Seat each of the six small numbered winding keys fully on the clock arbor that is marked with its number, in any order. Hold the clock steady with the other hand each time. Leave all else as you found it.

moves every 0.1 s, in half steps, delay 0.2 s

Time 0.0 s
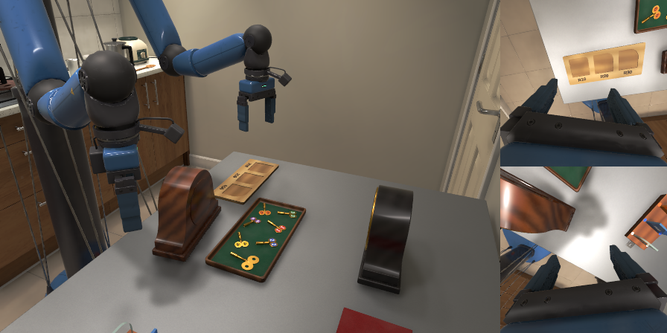C526 R452589382500600500533500406094e400556437 L509590496501600499429500430094e445551540

hold
R496500500500492498500 L500498500498508498500
R490504503500480494500 L500498498498522496500
R480508505501460488500 L498496494496544494500
R473510508501440484500 L497492490491566489500
R467508511496426478500 L499490490489580485500
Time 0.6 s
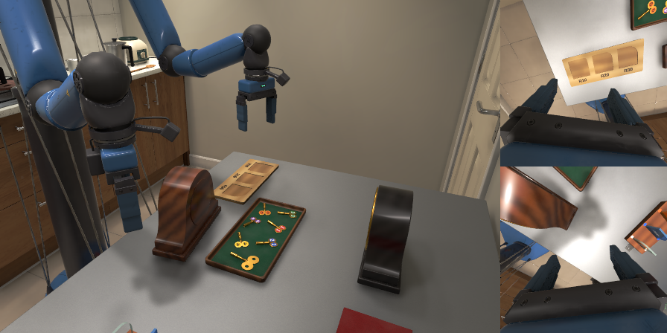C526 R451590382504600500544498410094e398557438 L509589495503600498421501439094e444552540

R465506515492420477500 L497490490491588483500
R465504517488420475500 L497488488492590479500
R467500518484420473500 L497486490494590476500
R471496520478420474500 L497484490496588474500
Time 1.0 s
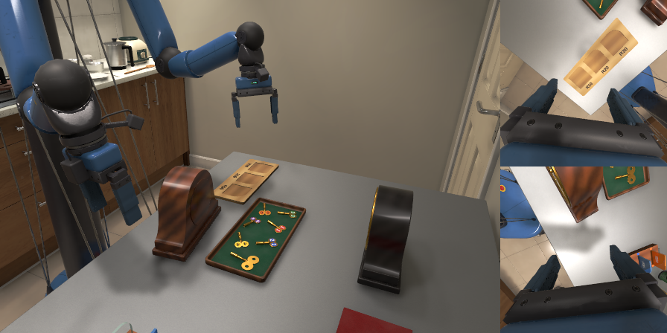C526 R444592385519598503584485448094e389560444 L508587493510599487400509497094e441554543

R474492522472422474500 L497482490498588470500
R474486524468424474500 L495480490500588468500
R474482524464426475500 L493480490501586466500
R476480524460428475500 L493478490503586462500
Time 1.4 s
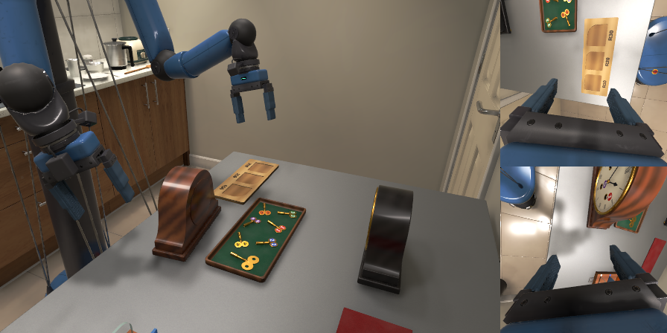C526 R437591390538593502592462509094e380562454 L508583490517595475425530559094e436557546

R478476526456430475500 L491476491505584460500
R482470527452432478500 L491474491507582457500
R484466527446436478500 L491474493507582455500
R487472519457452483500 L491472493509580453500
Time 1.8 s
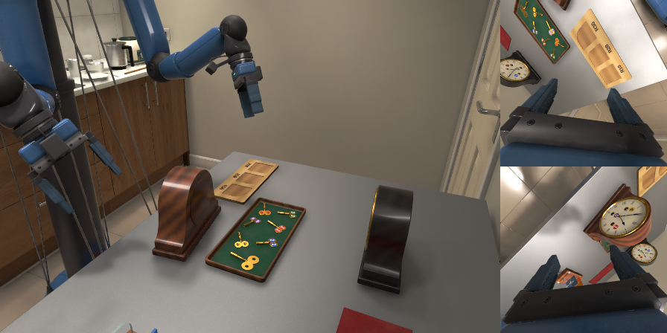C526 R432586395555584499563460567094e374563465 L506578488525590464487540591094e432559550

R495488510479478494500 L489470493510578451500
R500498502 L492476495509556463500
L496490498505524484500
hold
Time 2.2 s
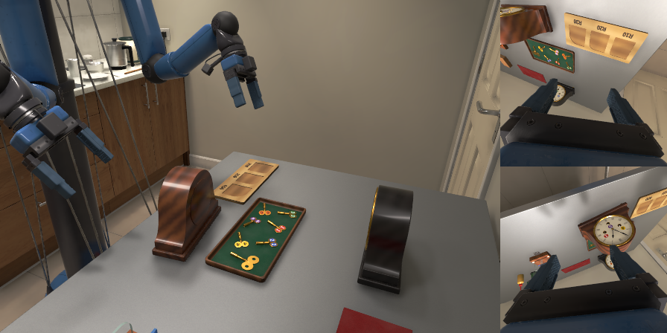C526 R430581399563578496537475589094e372562474 L504572487531583453552527581094e427560553

hold
R502500502500498500500 L500502498500502500500
R518494505500494498500 L497500492502512498500
R539488507498486496500 L491500485506528494500
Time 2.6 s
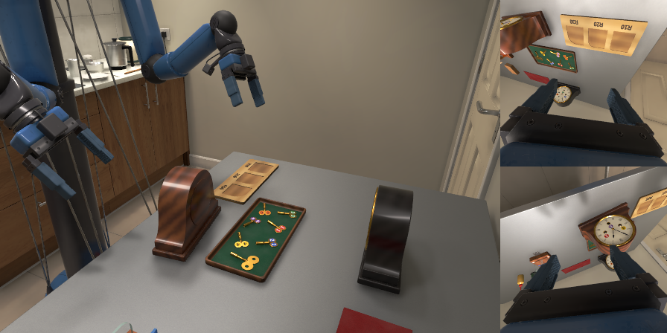C526 R430581399563578496537475589094e372562474 L504572487531582452558524578094e426561554

R569480511496474494500 L486502471509550487500
R597472515495464490500 L481504459513568483460
R614466518495458488500 L476506454517578481460
R618464517493456488500 L474504452517582481460
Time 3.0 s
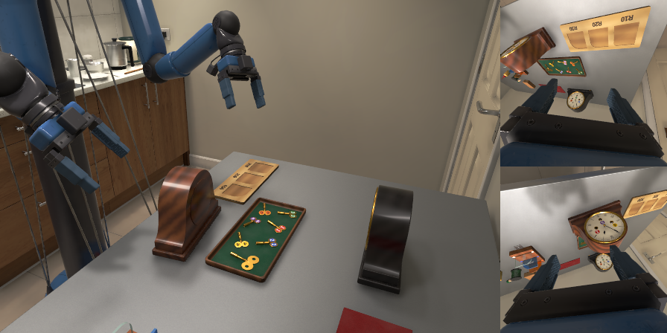C526 R442578401566575504523476594094e373563468 L501572482523583448580515559094e428560552

R620464519493456488500 L474504454517584481500
R618464521493454488500 L475504458516586479460
R616462521493454486500 L475504458516586479466
R618462521493456486500 L475504458516584479500
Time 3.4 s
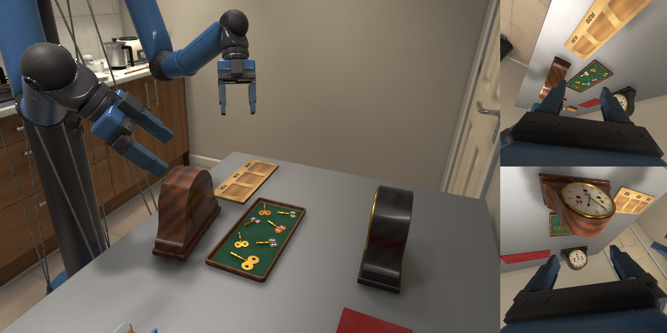C526 R468570405567571523488480597094e383562452 L496573471503587452600496500057e435557545

R618464519493456488500 L477504458516584479500
R616464519493456488500 L479504459516586479500
R614464520493456486500 L479504459516584479500
R610464518493456488500 L481504461516584479500
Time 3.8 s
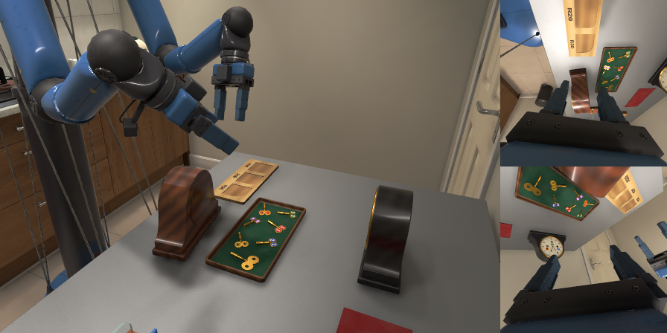C526 R494563410562567542454487588094e401555437 L490574462490594466577485438054e442551534

R602466516493460488500 L481504461516584479500
R589470513493466490500 L481504459516584479500
R563478509495476492500 L483502461516582479500
R538486505496486494500 L485500465515574481500
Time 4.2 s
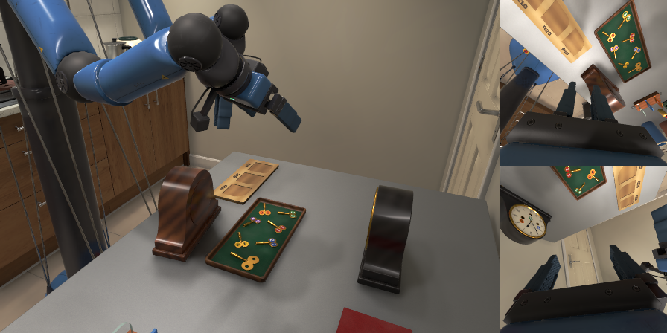C526 R518556414551564557428496569094e423541427 L486576453490598486521488403030e444543522

R516494501498494498500 L488500473511556485500
L493500482505536492500
L495500492502518496500
hold
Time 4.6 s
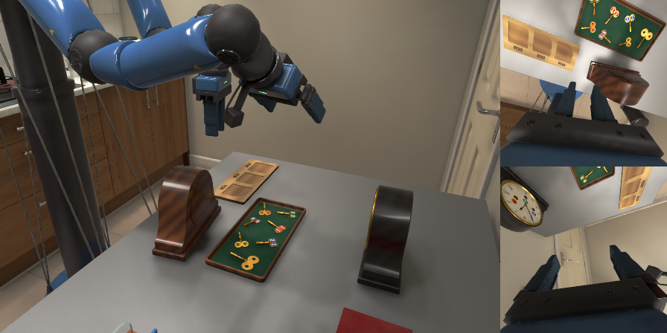C526 R525553415547564561421499561094e433530423 L483576446498600499471499404030e443537512

hold
hold
hold
B503496503
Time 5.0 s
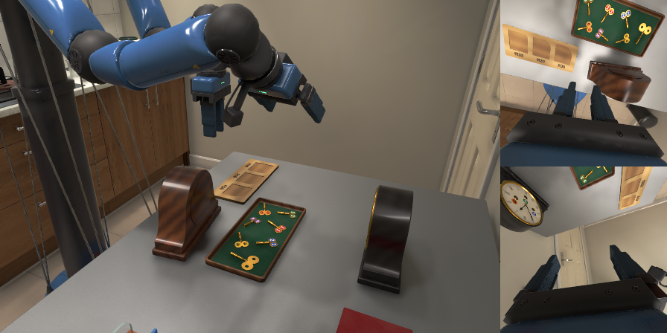C526 R525553415547564561421500562094e433530423 L483576445500600500466500406030e442537511

B508488508
B513479514
B518472519
B523466523
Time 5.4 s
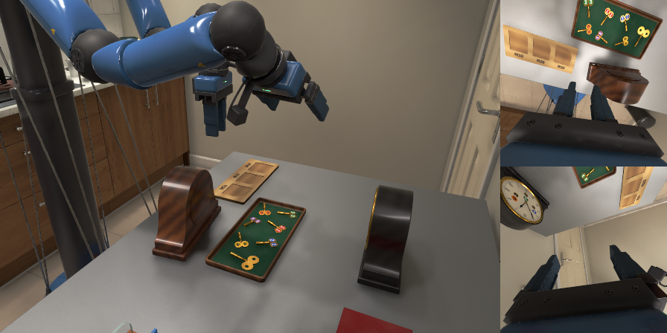C526 R528552414546564561420500560094e435531421 L485576444500600499468499405030e443537509

B526460526
B529457529
B530455531
B531455532
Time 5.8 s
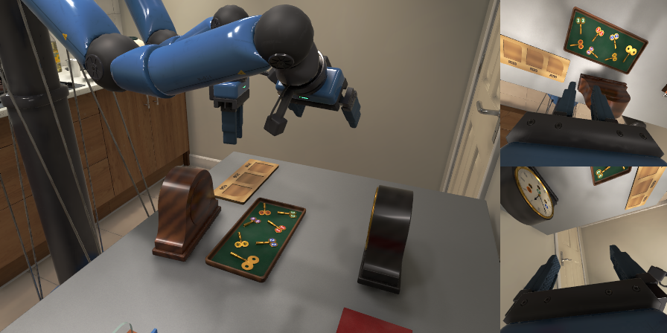C526 R541553407541564565416500554094e446531409 L496576433500600499475499403030e448537497

B530456531
B528458529
B525462526
B521467522
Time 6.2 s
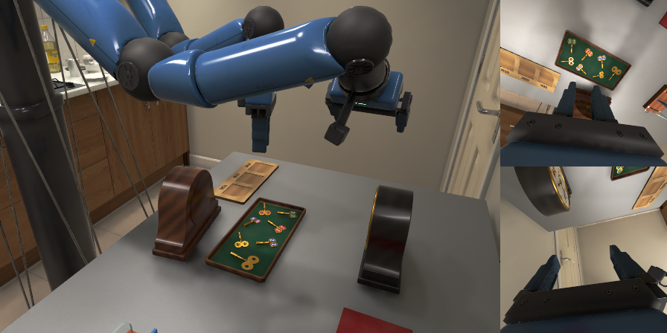C526 R558553400535564568411499546094e464530394 L511576423500600500484499401030e457537482

B517474518
B512482513
B506490507
hold
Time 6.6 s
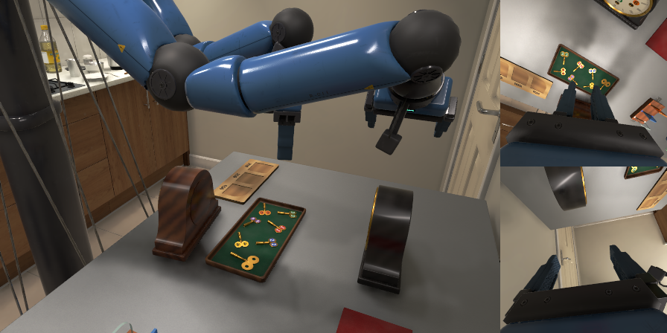C526 R571554396530564571408499540094e477530383 L522577416500600500491500400030e465537471

hold
hold
hold
hold
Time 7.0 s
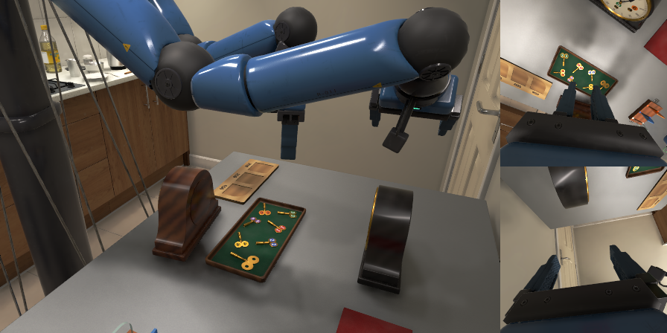C526 R571553397530564571408500539094e480530382 L523576416500600499491499400030e466537469

hold
hold
hold
L498498502
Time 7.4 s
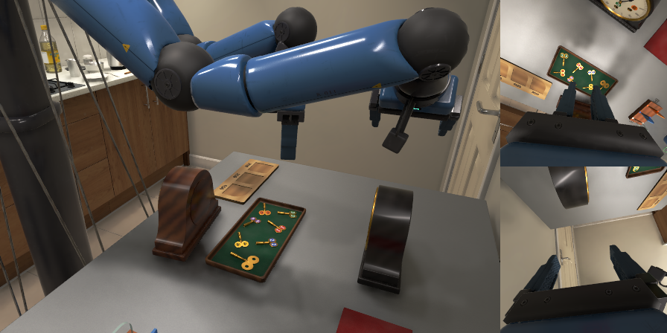C526 R572553397530564571408499539094e480531382 L523576415500600500491499400030e466537469

hold
R500502500 L500502500
R500514500e500514500 L500514500e500514500
R500530500e500532500 L500530500e500532500
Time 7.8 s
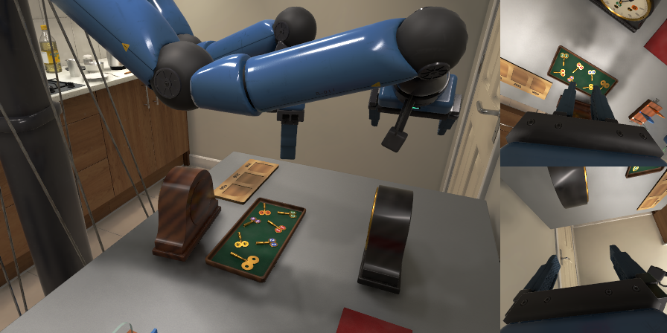C526 R571553397530564571408500539094e480530382 L523576416500600499491499400030e466537469

R500544500e500542500 L500544500e500542500
R500552500e498542500 L500552500e498544500
R500546500e500540500 L500546500e498542500
R500540500e500540500 L498540500e500540500
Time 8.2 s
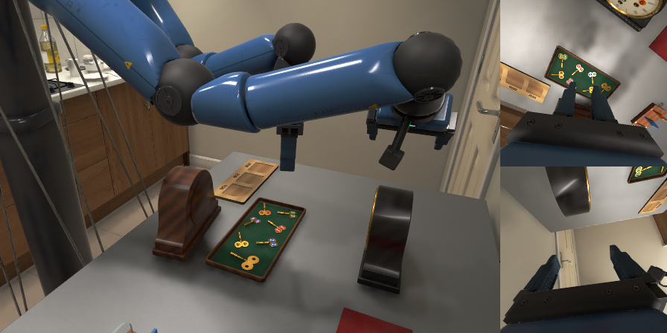C526 R571561397530564571408500539094e480536382 L523584416500600500491499400030e466543469

R498536500e500540500 L498536500e500540500
R498538500e500540500 L500538500e500540500
R500532500e502538500 L500532500e502538500
R500518500e502530500 L500518500e502530498
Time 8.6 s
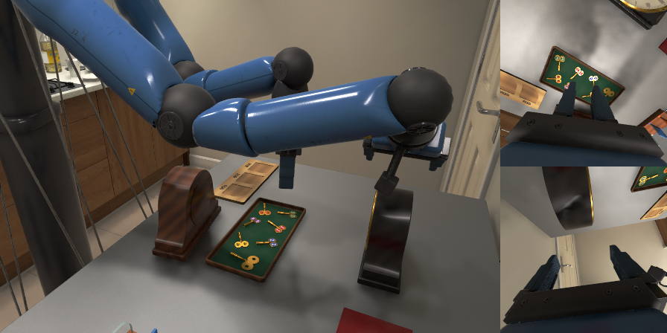C526 R571571397530564571408500539094e479545382 L523594416500600499491499400030e466552469

L500504500
hold
hold
hold
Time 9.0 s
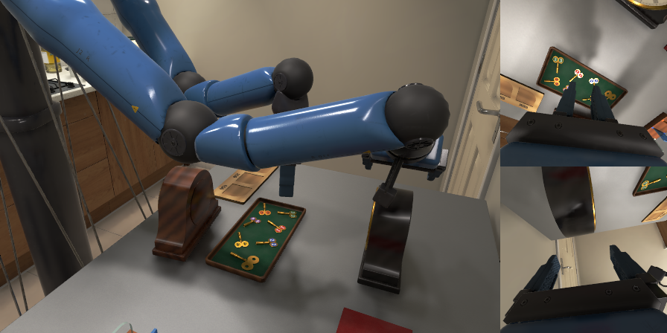C526 R571574397530564571408499539094e480552382 L523597416500600499491499400030e466558469

hold
L501512514
L500526530500500500490
L502544552
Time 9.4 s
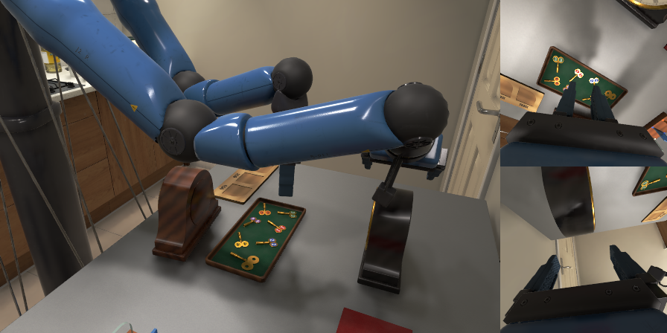C526 R571574397530564571408500539094e480551382 L523597416500600499491499400030e466558469

L503558570
L501564570
L500560556502500500500
R500500500 L500548532
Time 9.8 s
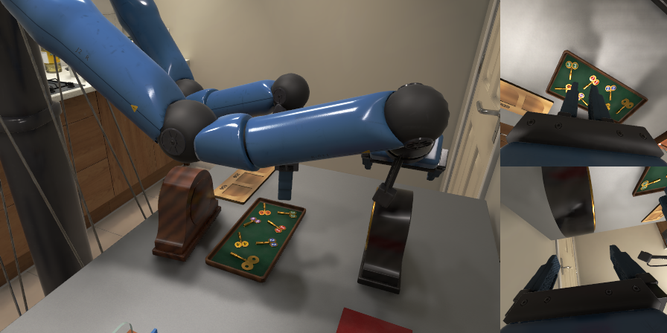C526 R571574397530564571408499539094e480551382 L523608428500600499491499400020e463564477

L501534514
L500520504
L500510500
L498504500
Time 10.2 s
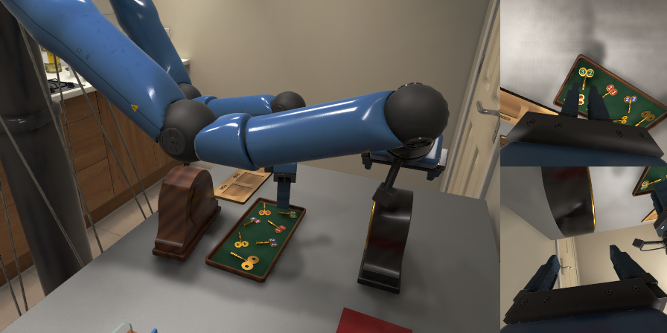C526 R571574397530564571408500539094e480551382 L524618435500600500491500400020e460568482

L498502500
hold
hold
L500504500500500500496
L500512500
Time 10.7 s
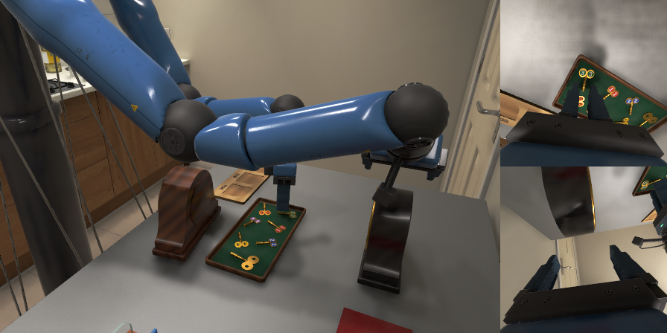C526 R571574397530564571408500539094e480551382 L523619435500600500491500400020e460569482

L500520500
L500522500
L500518500
L500512500500500498484
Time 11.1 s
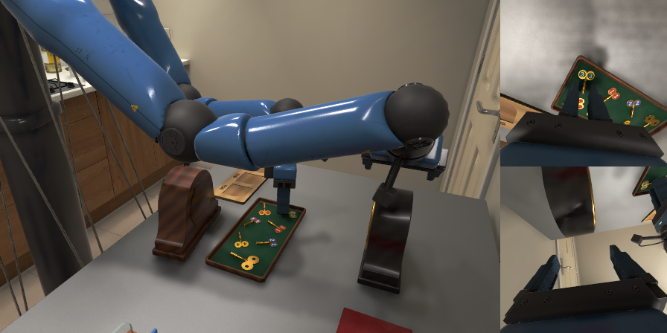C526 R571574397530564571408500539094e480551382 L523622435500600500491500400020e460569482

hold
L500502500
hold
L500500500
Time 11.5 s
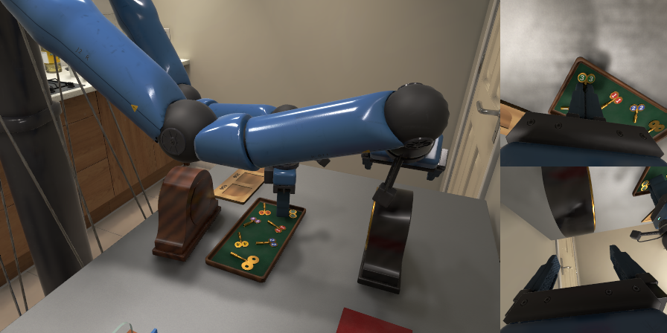C526 R571574397530564571408500539094e480551382 L524624435500600500491500400006e460569482

L500494500500498500500
L500486498500492500500
L498484496500468500500
L496486494500440500500
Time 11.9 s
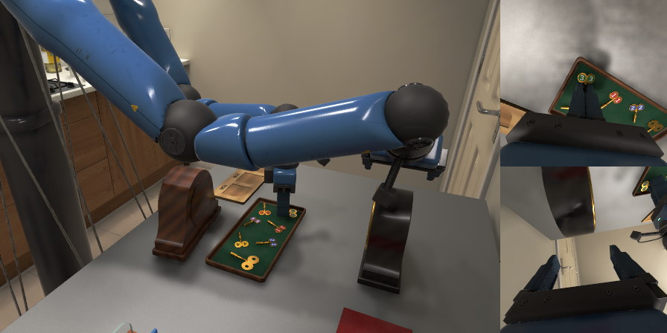C526 R571574397530564571408499539094e480551382 L524624435500600500493500400006e459569482

L497492492500418500500
L499498492500406500500
L502500494500402500500
L504500494500404500500
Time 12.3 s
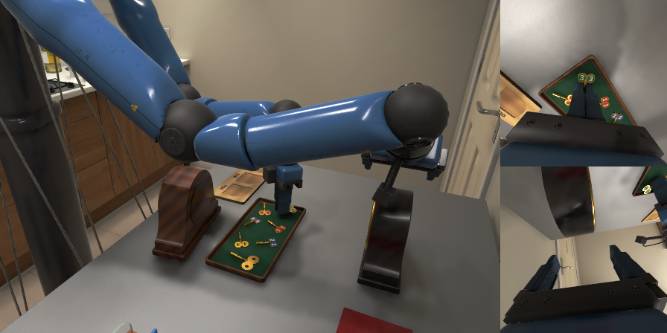C526 R571574397530564571408500539094e480551382 L523621433500600500542500409006e460569482

L502506496500424500500
L500512498500450500500
L500514500500474500500
L500512500500492500510
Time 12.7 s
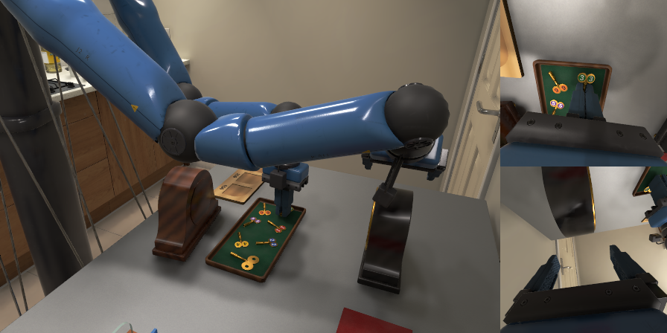C526 R571574397530564571408500539094e480551382 L524623432500600500588500452006e460568481

hold
hold
hold
L500498500498500500500
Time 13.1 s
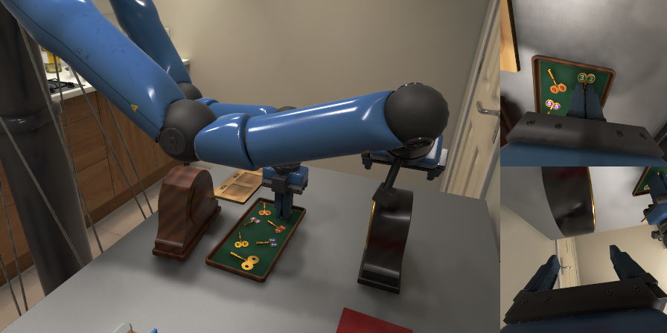C526 R571574397530564571408500539094e480551382 L524624432500600500591500458014e461568481

L500492500
L500482500492500503523
L500466502475500512500
L502454506457500521500
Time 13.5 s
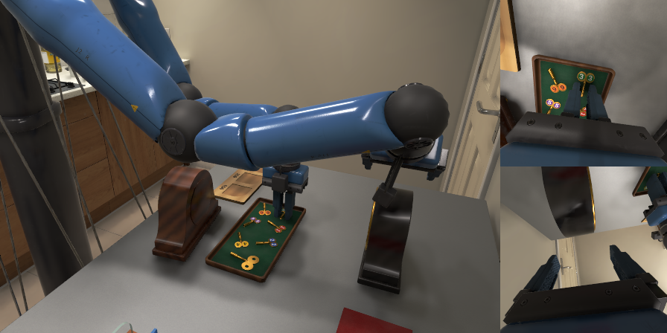C526 R571574397530564571408500539094e480551382 L524623432500600499591500458023e460568481

L503446510436500529500
L505442512422500536500
L505448514426500534500
L507462512438500529500
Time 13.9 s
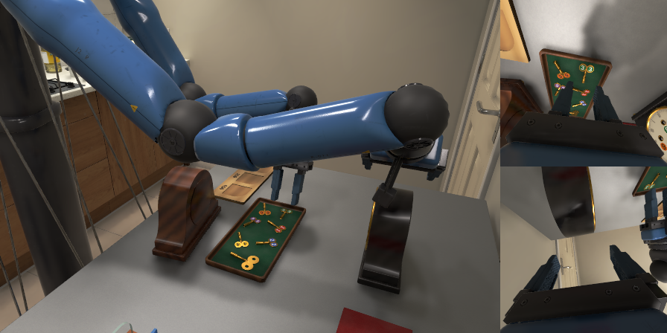C526 R571574397530564571408500539094e480551382 L524613433483591462591500458039e463569489

L503486508459500519500
L502504502479498510500
L500512500
L498510500498500500500
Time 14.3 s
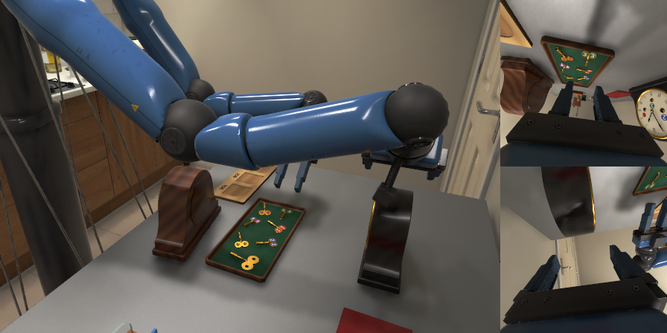C526 R571574397530564571408500539094e480551382 L525607435468565431591500458039e467569498

L498506500
hold
hold
hold
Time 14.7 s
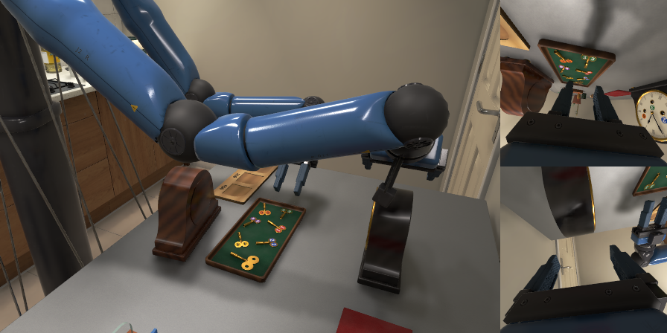C526 R571574397530564571408500539094e480551382 L525609435468563429591500459039e467569499

L500508500
L500516500500502500500
L500524502
L500530502500502500500
L498530500
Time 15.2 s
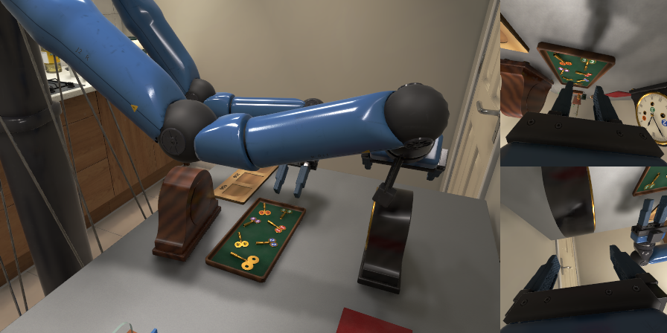C526 R571574397530564571408500539094e480551382 L525611435467563429591500458039e468569499

L500526500
L500526500
L500524500
L498520500
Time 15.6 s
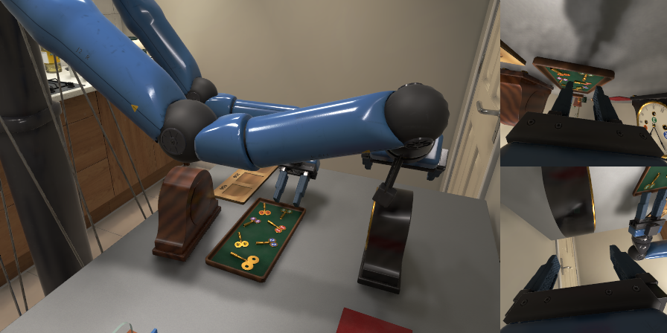C526 R571574397530564571408500539094e480551382 L525618435467563430590500457039e469568498

L498514500
L500506500
hold
L500502500502500500500
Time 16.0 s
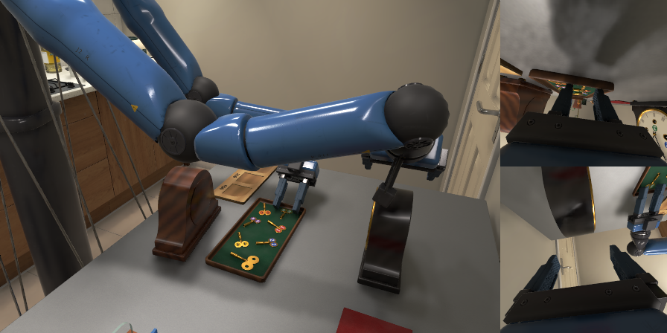C526 R571574397530564571408500539094e480551382 L525622435467563430590500457039e470567498

L500502500502500500486
hold
hold
hold
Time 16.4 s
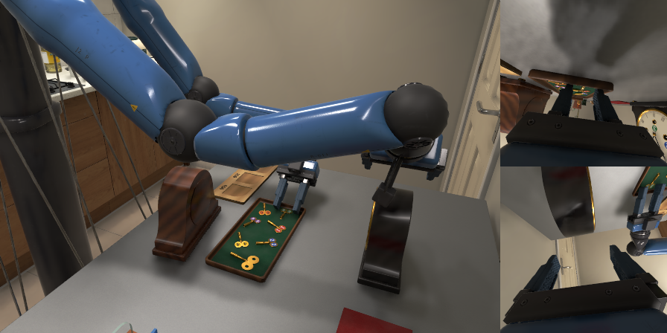C526 R571574397530564571408500539094e480551382 L525622435467563430590500457039e470567498

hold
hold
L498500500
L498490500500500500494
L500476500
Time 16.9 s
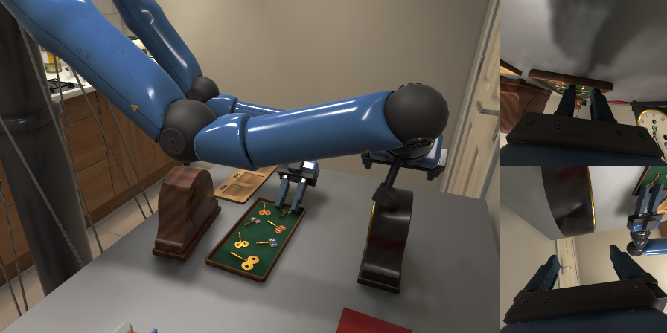C526 R571574397530564571408500539094e480551382 L525622435467563430590500457029e470567498

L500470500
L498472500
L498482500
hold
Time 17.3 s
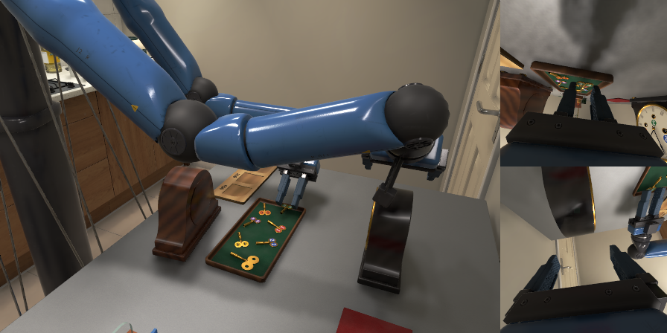C526 R571574397530564571408499539094e480551382 L525618435467563430590500457029e469568498

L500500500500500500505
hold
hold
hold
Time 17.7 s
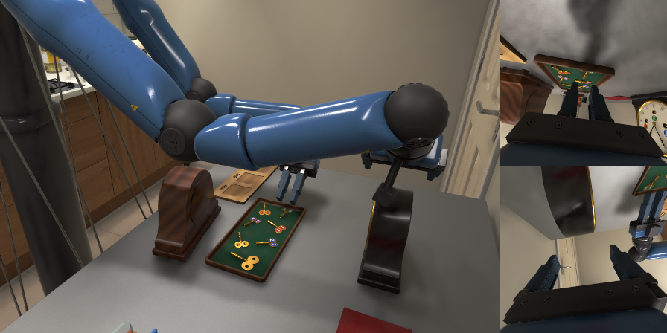C526 R571574397530564571408500539094e480551382 L525616435467563430590500457023e468568498

hold
L500480500500500500516
L500462502
L498460502
L498466500
L500486500
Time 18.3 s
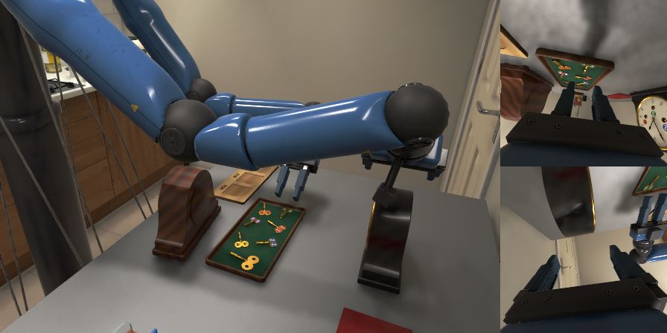C526 R571574397530564571408500539094e480551382 L525612435467563430590500457039e468569499

L500506500
hold
L500502500
hold
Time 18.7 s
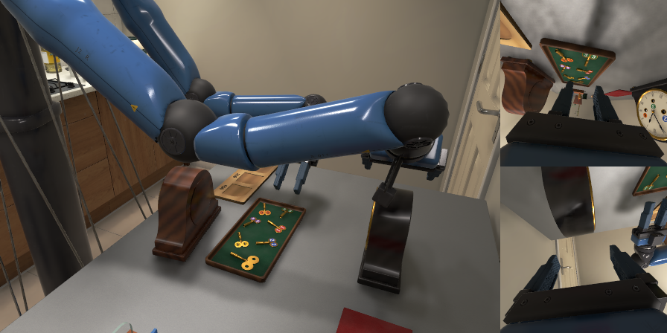C526 R571574397530564571408500539094e480551382 L525609436467563430590500457039e468569499

hold
L498502498510502495500
L498506496523502488481
L495512492542504477500
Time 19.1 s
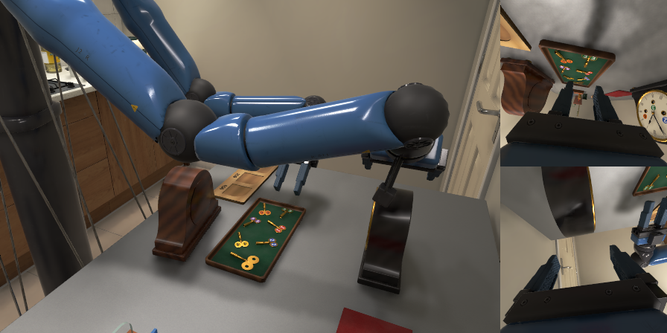C526 R571574397530564571408500539094e480551382 L525609436467564431590500457039e468569499

L493514492558506470500
L493514492568506465500
L495512492568506465500
L496514494558506470500
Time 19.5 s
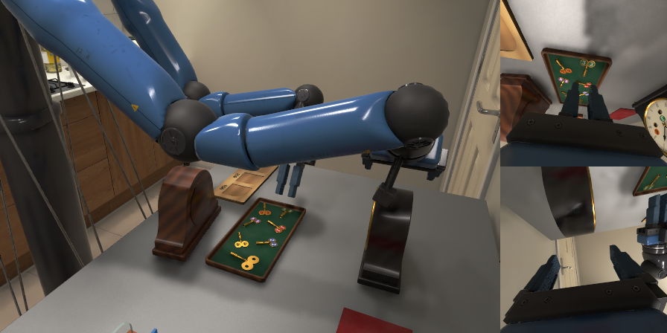C526 R571574397530564571408500539094e480551382 L524612434480589459589499454020e465569493

L498518496544504477500
L500520498525502486500
L500522500510502495500
L498518502
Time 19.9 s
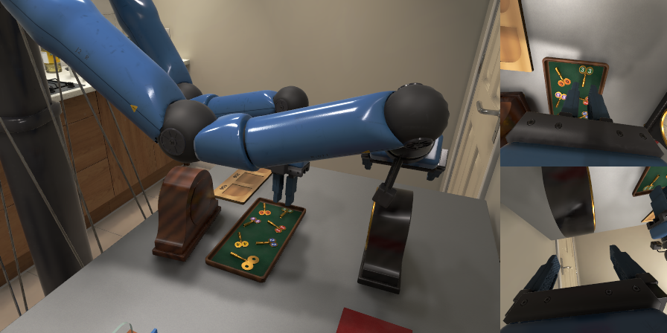C526 R571574397530564571408500539094e480551382 L524615433499600497587500450020e461568482

L498510502502500500500
hold
L500500498
hold
